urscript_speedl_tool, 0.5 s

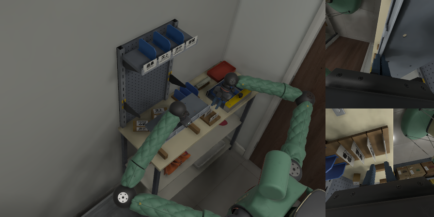R 460 1534 1339, -36 87 -33, 68 0 -73, 26. L 232 1402 1079, 30 91 28, -69 0 73, 2. Base. Camera 1656, 6 76 64, 100 -8 0

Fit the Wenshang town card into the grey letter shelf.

speedl(in_tool([0.021, 0.039, 0.050, -0.01, -0.02, -0.01]), a=5) # right
rq_move(196) # right
speedl(in_tool([-0.051, 0.131, -0.117, 0.02, 0.01, -0.01]), a=5) # left
rq_move(255) # left
set_base([0.000, 0.000, 0.000])
